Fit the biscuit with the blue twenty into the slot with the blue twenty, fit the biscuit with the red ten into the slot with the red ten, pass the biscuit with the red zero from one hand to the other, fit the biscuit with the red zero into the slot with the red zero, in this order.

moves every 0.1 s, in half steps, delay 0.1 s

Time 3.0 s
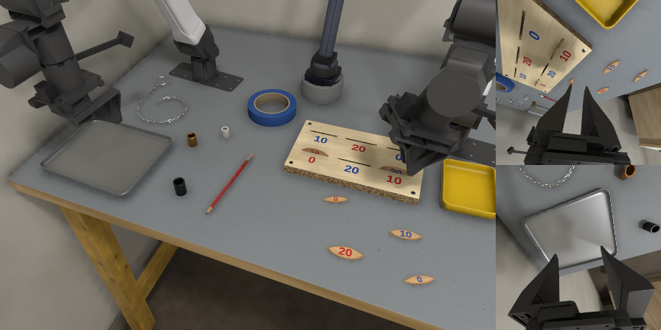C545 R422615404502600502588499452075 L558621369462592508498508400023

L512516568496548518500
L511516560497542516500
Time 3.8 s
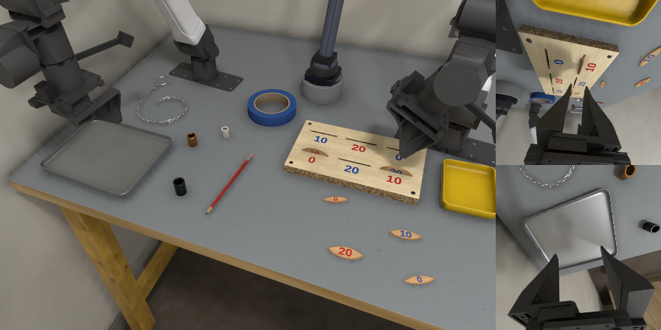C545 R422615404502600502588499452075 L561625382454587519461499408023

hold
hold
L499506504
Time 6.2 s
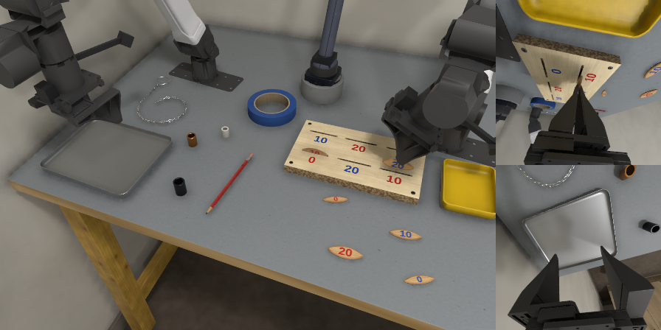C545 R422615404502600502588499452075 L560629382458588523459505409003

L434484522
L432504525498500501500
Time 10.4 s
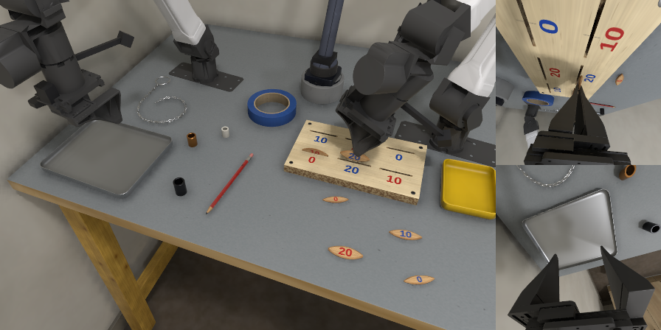C545 R422615404502600502588499452075 L543632388457588520459501409003

L503510503505500496500
L503510503503502497500
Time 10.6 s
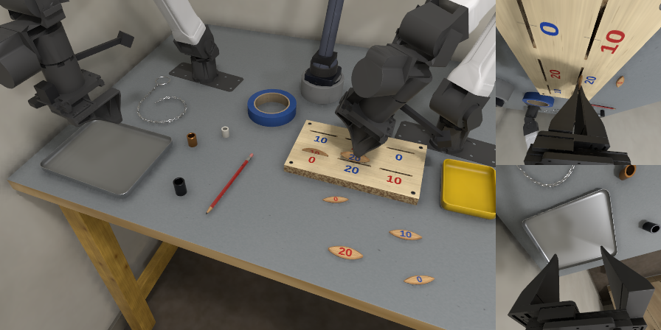C545 R422615404502600502588499452075 L544633388459589521459502409003

L504512505505502496500
L501508502503500501500
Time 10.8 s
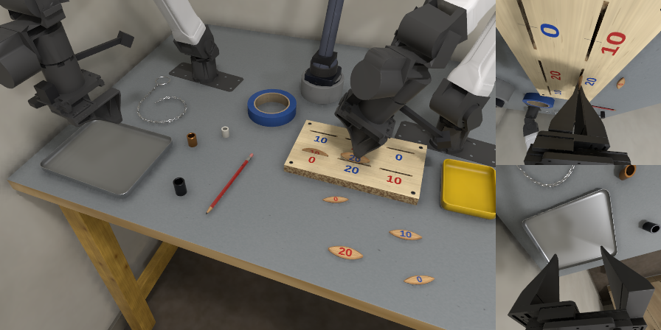C545 R422615404502600502588499452075 L544633388460589522459504409003

L498506501502500506500
L501514504501500504500
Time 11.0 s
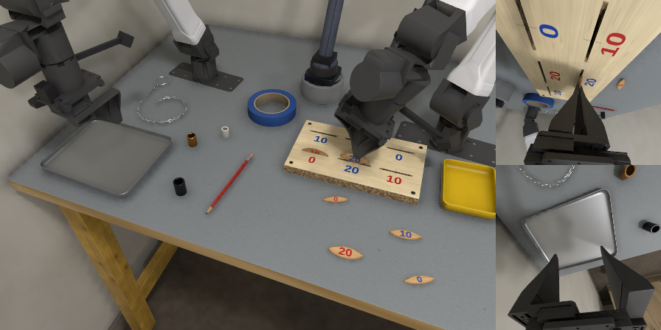C545 R422615404502600502588499452075 L544634388459589522459504409003

L504520505502500499500
L508520505503500497500
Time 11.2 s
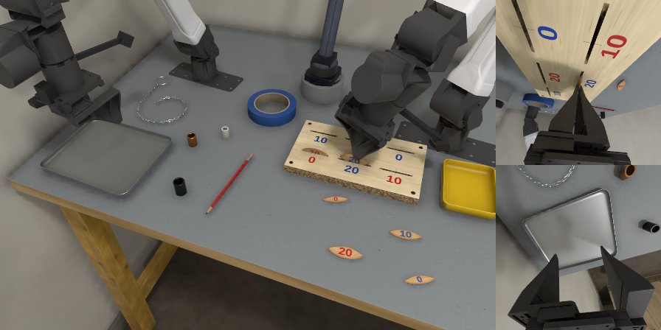C545 R422615404502600502588499452075 L544635388459588522459503409003

L513520506504500494500
hold
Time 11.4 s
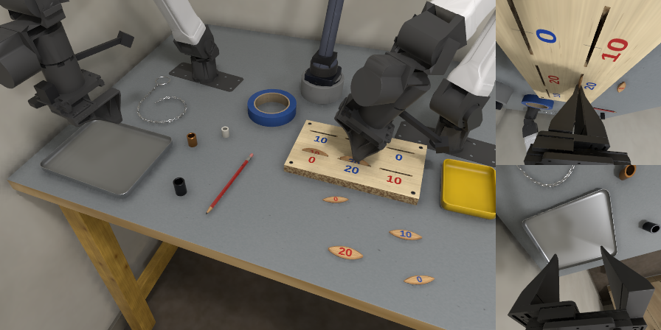C545 R422615404502600502588499452075 L544636388459588522459504409003

hold
hold
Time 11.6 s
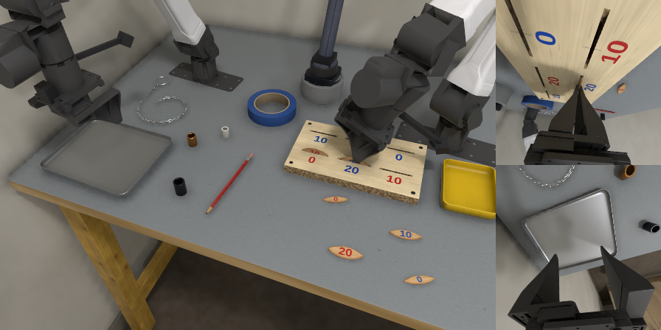C545 R422615404502600502588499452075 L544636388459589522459504409003

L506504504501500497500
L502498499500500500515
L501498497
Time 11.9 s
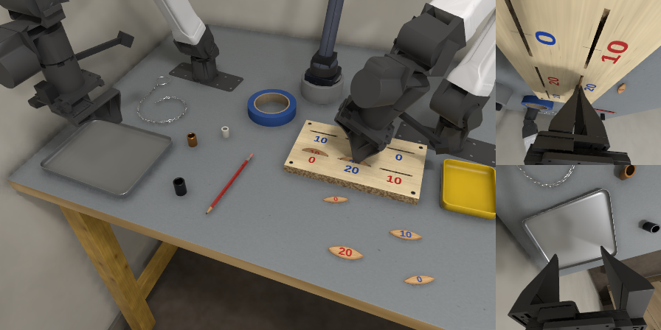C545 R422615404502600502588499452075 L544636388459589522459504409004

hold
hold
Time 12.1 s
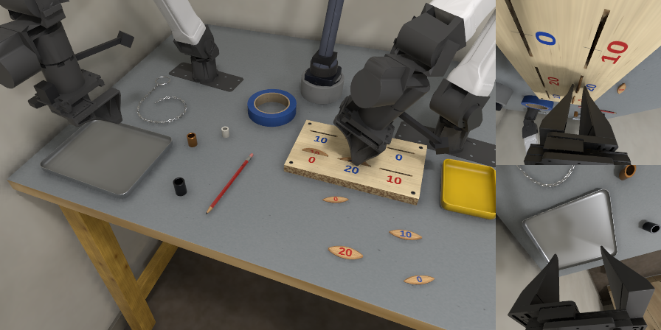C545 R422615404502600502588499452075 L544636388459589522459504409018

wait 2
L496472499498500501500
L484448502
L452442509
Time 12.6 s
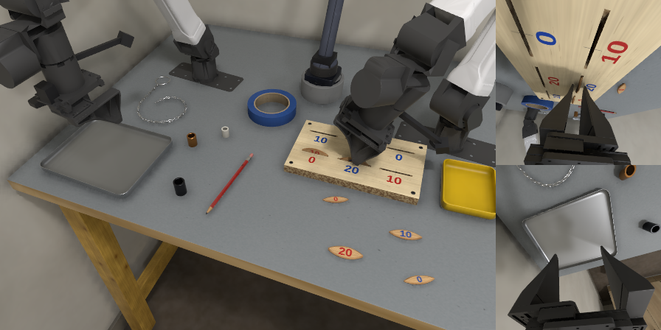C545 R422615404502600502588499452075 L544636388459589522459504409018

L420458519494500502500
L413482525
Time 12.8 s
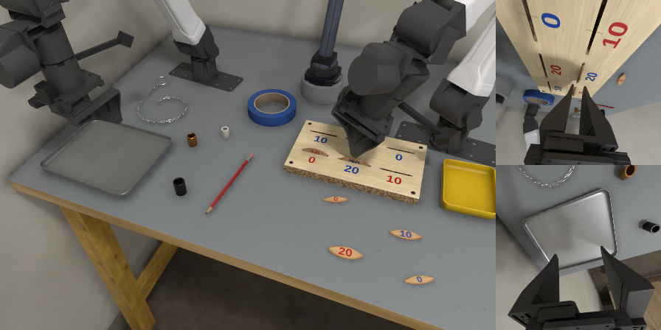C545 R422615404502600502588499452075 L541630389459588522459503409018

L423496524
L445510520
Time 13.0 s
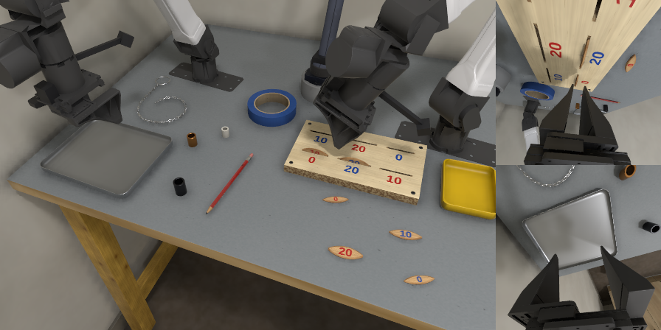C545 R422615404502600502588499452075 L533628391459589521458502409018

L465518515497498499500
L482520509
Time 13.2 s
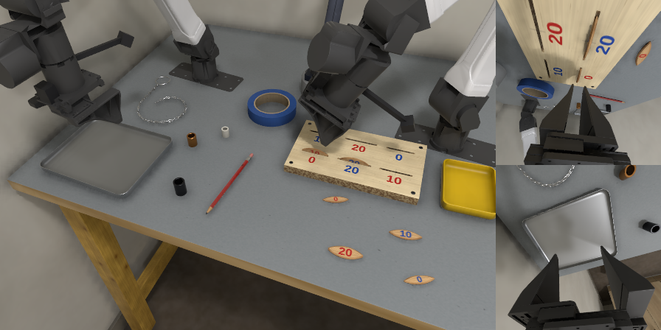C545 R422615404502600502588499452075 L529629394460589521459503409018

L492520503499498498500
L500516500
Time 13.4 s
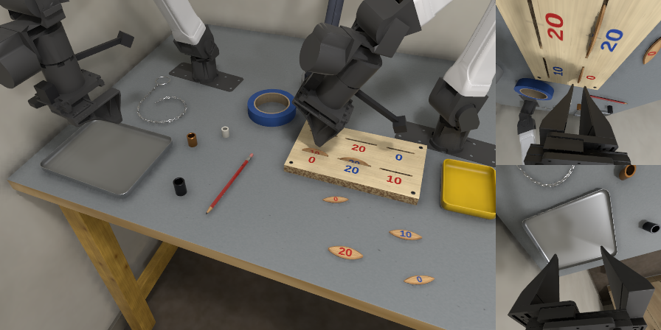C545 R422615404502600502588499452075 L526630395460589520459502409018

L505514502501500496500
hold
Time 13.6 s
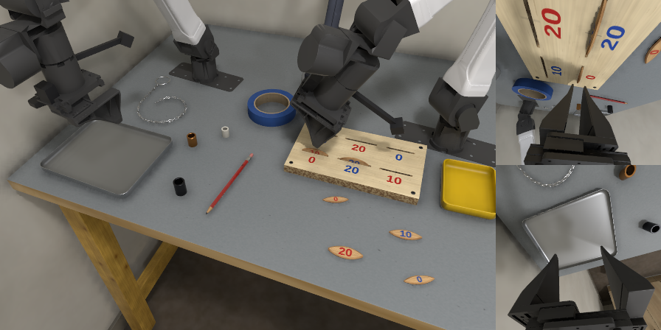C545 R422615404502600502588499452075 L526631394459589520459502409018

hold
L506520500501500497500
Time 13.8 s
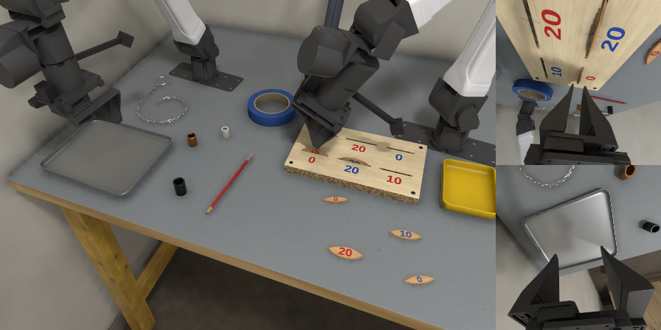C545 R422615404502600502588499452075 L526631395460589520459502409018

L506530498
L506532500
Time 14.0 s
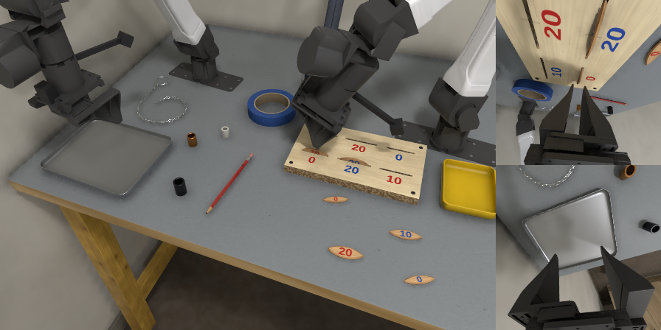C545 R422615404502600502588499452075 L526632394460589520459502409018

L504526501
hold
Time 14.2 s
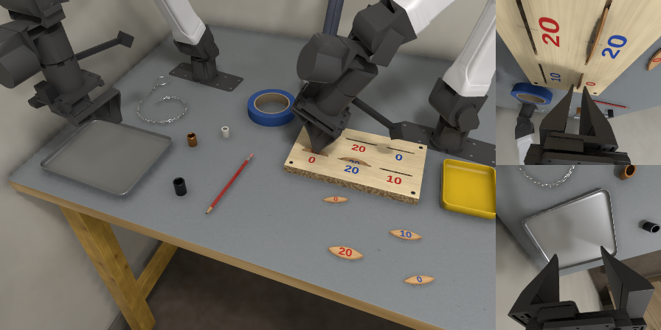C545 R422615404502600502588499452075 L526635394460590520459503409018

hold
hold
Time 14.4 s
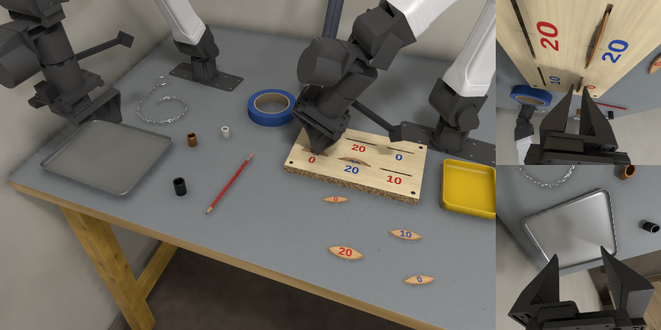C545 R422615404502600502588499452075 L526636394460590520459503409018

L503508501502502499482
hold
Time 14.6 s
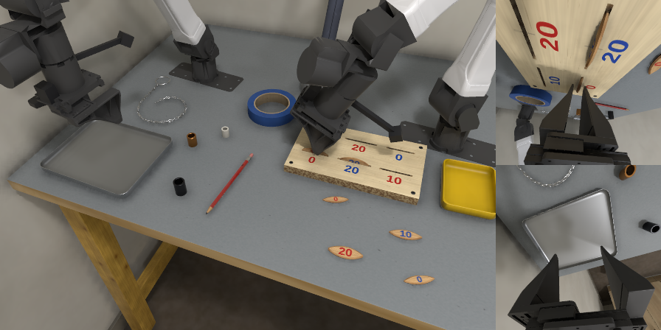C545 R422615404502600502588499452075 L526636394460589520459503409018

hold
hold
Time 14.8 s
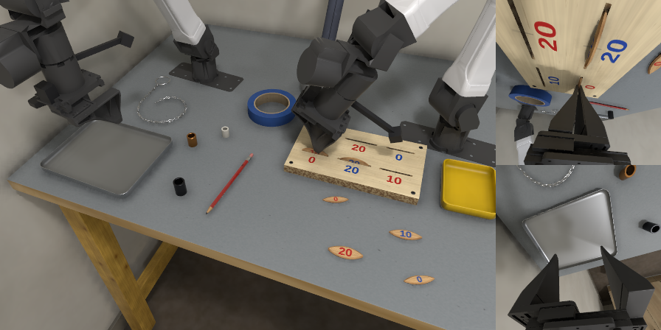C545 R422615404502600502588499452075 L526636394460589520459502409003

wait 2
L500490500500500500500
L497472497499498503500
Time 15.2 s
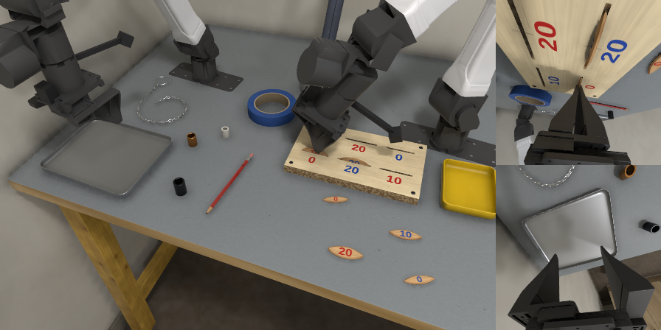C545 R422615404502600502588499452075 L526636394460589520459502409003

L497456497
L501450496499500503500
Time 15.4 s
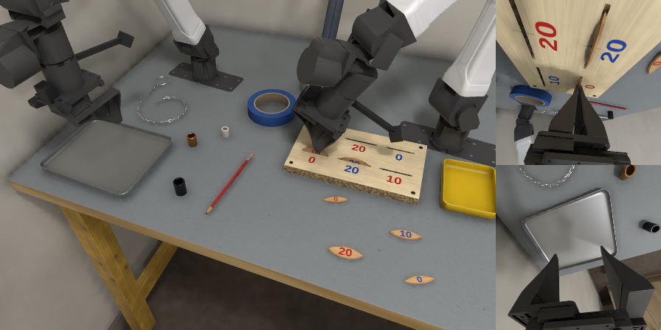C545 R422615404502600502588499452075 L527635394460590520459502409003

L528458488
L563472479501502502500
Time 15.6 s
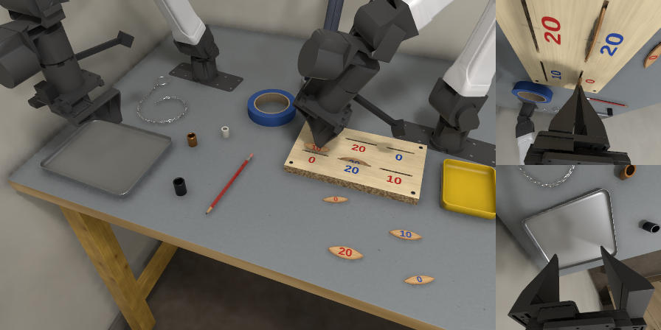C545 R422615404502600502588499452075 L527631394460590520459502409003

L595482470501502504500
L617494466501502504500
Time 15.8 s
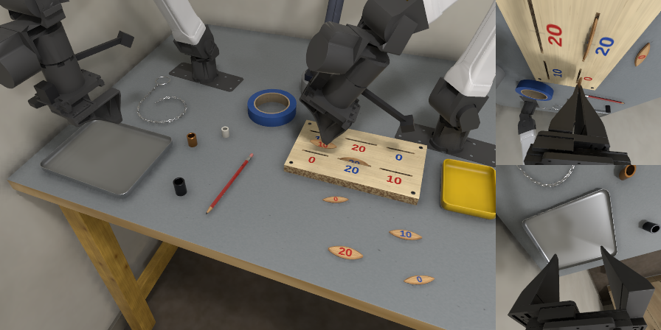C545 R422615404502600502588499452075 L531628392460589519459501409003

L619502470503500503500
L606504474503502503500
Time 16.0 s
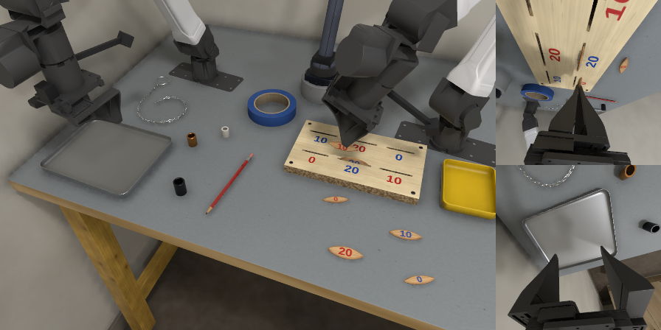C545 R422615404502600502588499452075 L541627388458589519459500409003

L587508481503502503500
L570512487503502503500
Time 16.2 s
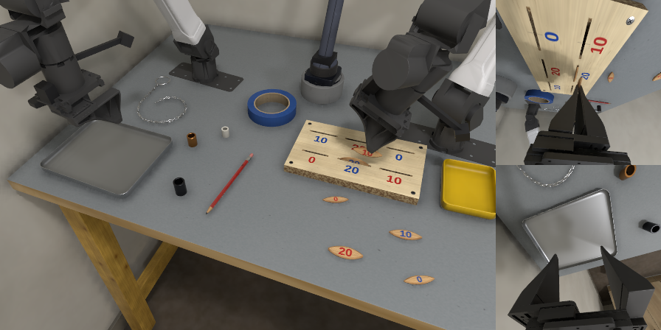C545 R422615404502600502588499452075 L550627384457588518459499409003

L549520493505502502500
L528526496
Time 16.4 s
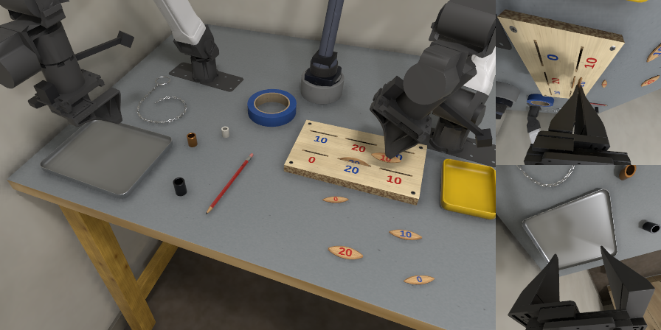C545 R422615404502600502588499452075 L557628382456588518459499409003

L513524502
L506520504
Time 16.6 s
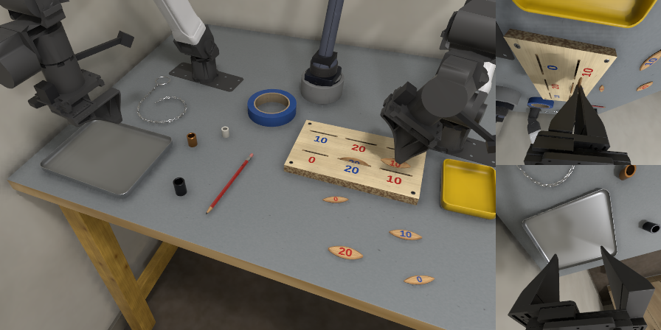C545 R422615404502600502588499452075 L560630381456588519459499409003

hold
L499508504
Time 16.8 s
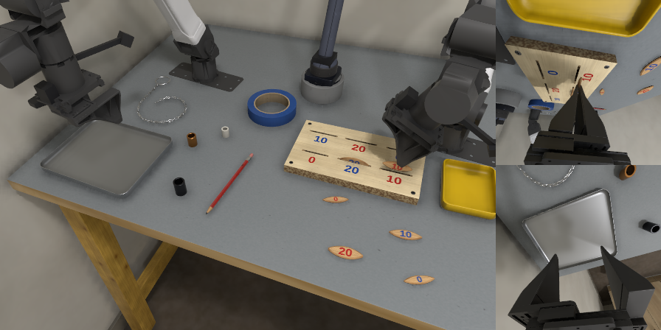C545 R422615404502600502588499452075 L561631381457588519459500409003

hold
hold
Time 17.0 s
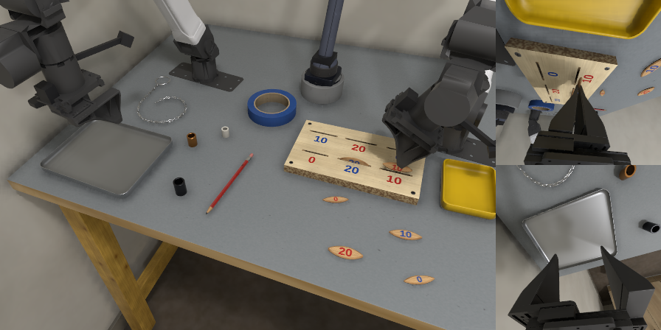C545 R422615404502600502588499452075 L561632381457588520459500409003

L499506504504500501500
L501508504506500498500
L502510506508500497500
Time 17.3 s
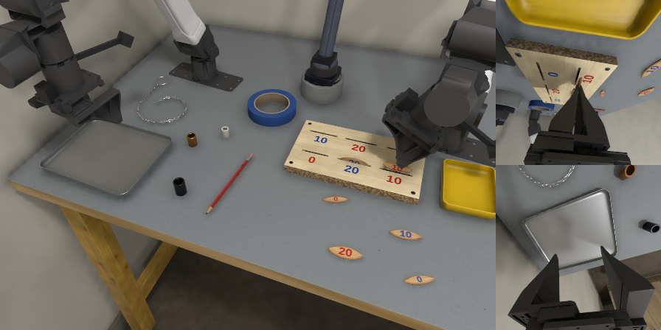C545 R422615404502600502588499452075 L561632381457588520459501409003

L502508506508500497500
L500510506508500497500
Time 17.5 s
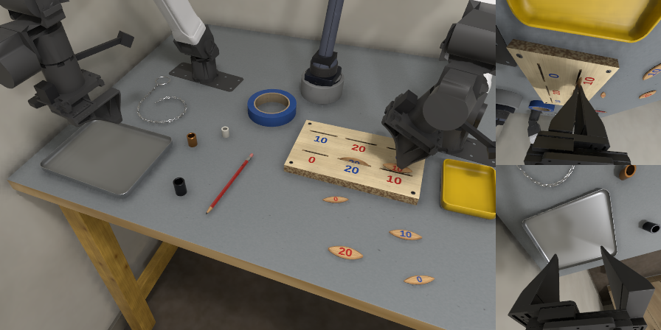C545 R422615404502600502588499452075 L561633381458588522459503409003

L500510506
L499510503502500499500
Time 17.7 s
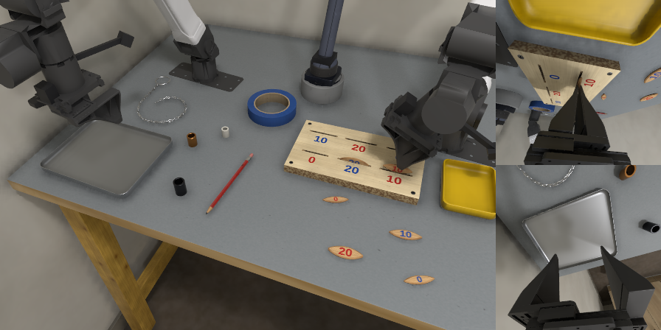C545 R422615404502600502588499452075 L561633382459588523459505409003

L499510503497500499500
L501514504499500498500
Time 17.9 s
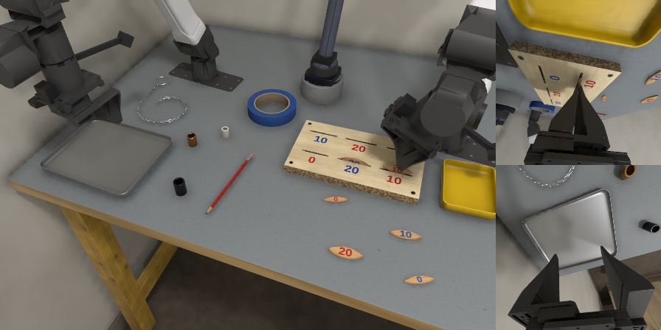C545 R422615404502600502588499452075 L561634382460588524459506409003

L503516503501502497500
L506516504502500495500
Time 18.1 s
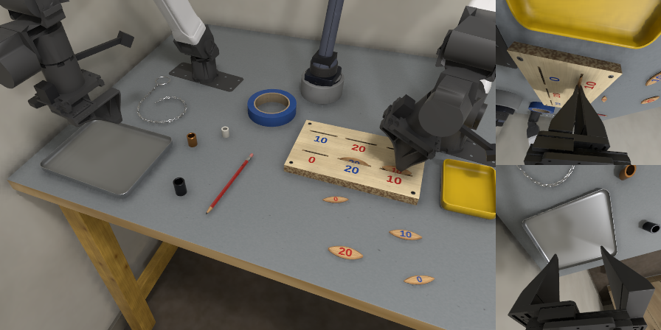C545 R422615404502600502588499452075 L561635382460589523459505409003

L506516506
L508514505
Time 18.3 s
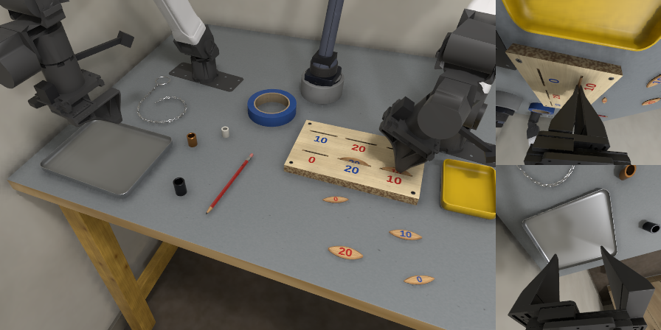C545 R422615404502600502588499452075 L561636382461589524459506409003

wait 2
L503504503501500497500
L500498500500500500515
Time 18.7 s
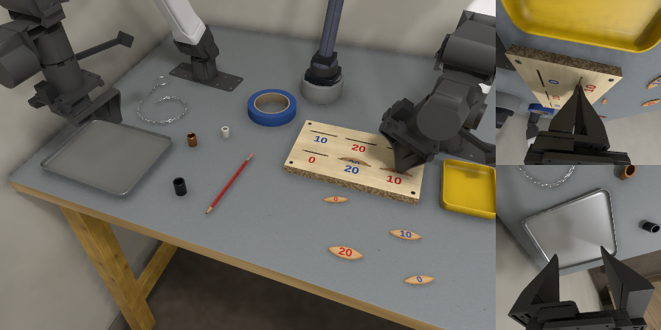C545 R422615404502600502588499452075 L561636382461589524459506409003

L499498498
L499498498
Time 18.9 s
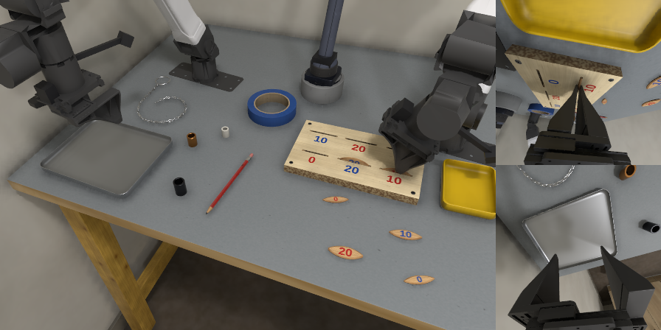C545 R422615404502600502588499452075 L561636382461589524459506409016

hold
hold
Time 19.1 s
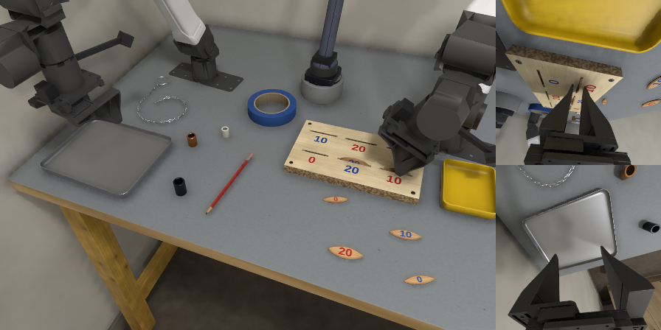C545 R422615404502600502588499452075 L562636382461589524459506409018

hold
R513502502495488504460 L497474497497498499500
R530502502488476509460 L494454494499492498540
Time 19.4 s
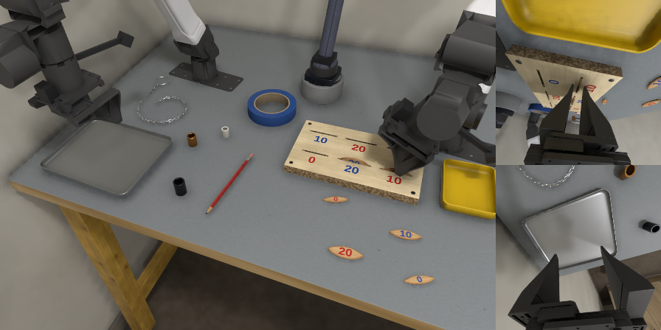C545 R423615404502600502588499453073 L562636382461589524459506409018

R551502507478460515460 L481452483500474494540
R567496508469446520476 L468466477502456487540
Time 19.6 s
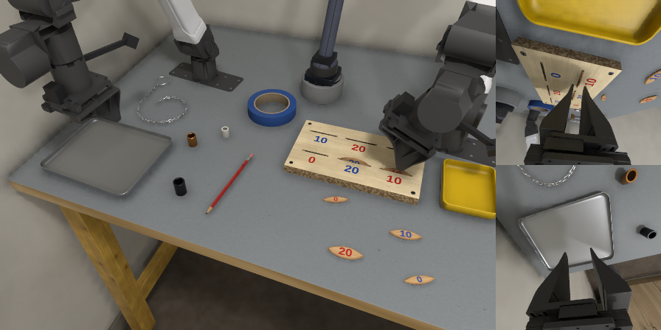C545 R426616405500600499592500460030 L561631381461589523462507408028

R577494508464438524500 L464482477504442482523
R579494507465436526500 L462490478504438482500
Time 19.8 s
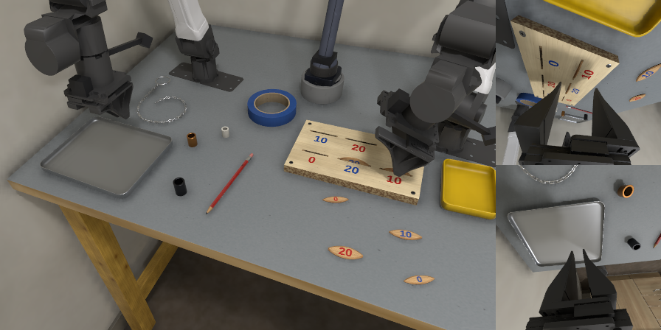C545 R433616405495599488597502478016 L558629380462591518477510403062

R580500509465436526500 L461494476502438482500
R581502511467436525500 L459494476502438482500
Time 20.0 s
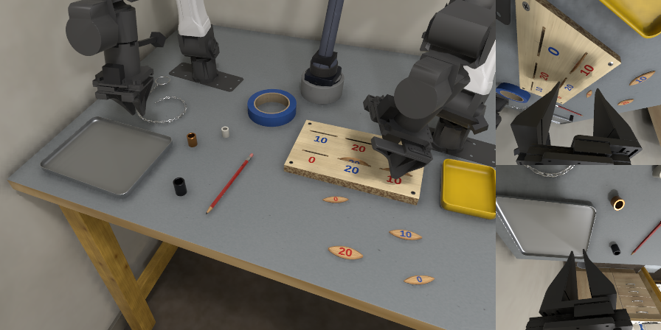C545 R440615405491596475600508497016 L555629378465593513498513401062

R583502512464434524500 L459496475503438484500
R585498512464434524500 L459496476503438484500
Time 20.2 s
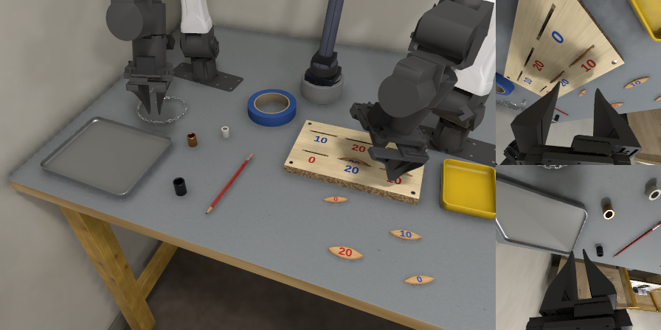C545 R448615406491592462597516516016 L552628377469595508518514403062

R585498512465434526500 L463496480504438482500
R584498510465436526500 L465496485506438481500
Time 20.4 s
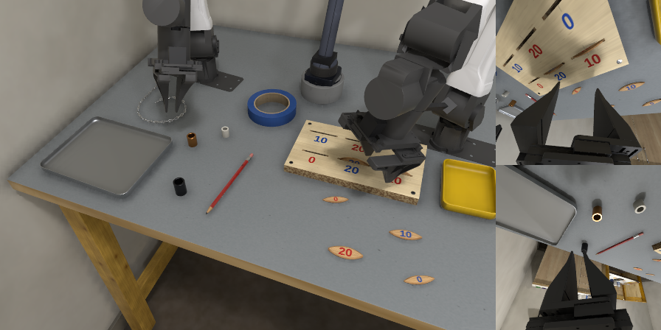C545 R456615406494586450590526534016 L549628375474596504538514408062

R586500509465436526500 L465496485506438481500
R585500512464438524500 L465496485506440481500
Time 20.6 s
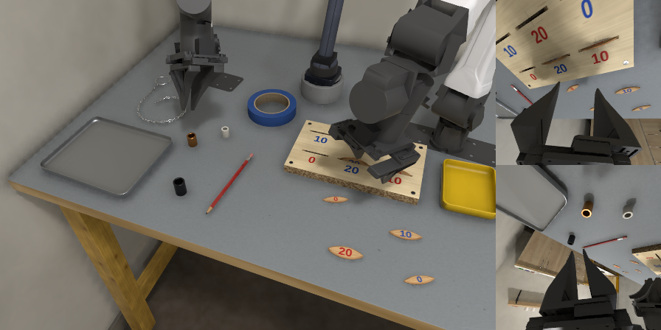C545 R465615407499580440579537548016 L546628374479598501556513418062

R587500511464436524500 L462496484504440482500
R585498512464436524500 L462498484504438482500
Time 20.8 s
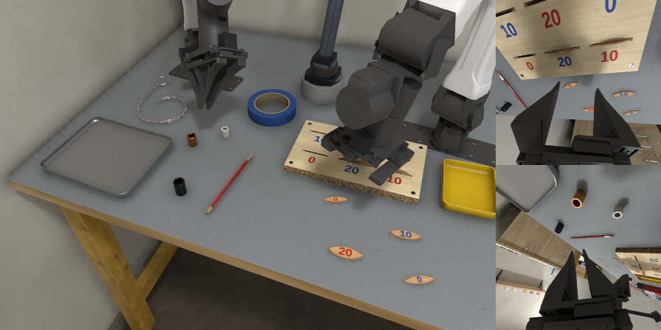C545 R473615408507573432566548558016 L543628373485599500572510431062

R587498511462436524500 L465500485504438482500
R590498512462436524500 L465502485506440483500
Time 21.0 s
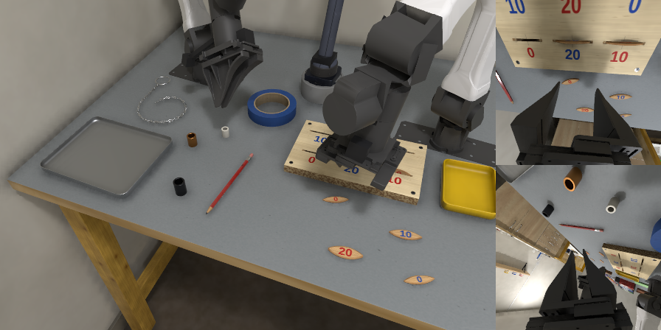C545 R481614409517565426549559564016 L540628372491600499584507447062

R590498514464436524500 L467506486505446483500
R590500514464436524500 L470510488503452486500
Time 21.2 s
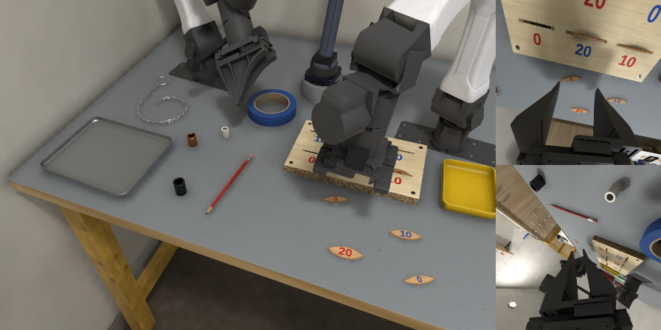C545 R490614410528558424531570564016 L537628371497600500593503464062

R579506514470442522500 L472518487502460489500
R569512513475450520500 L474526488502466493500
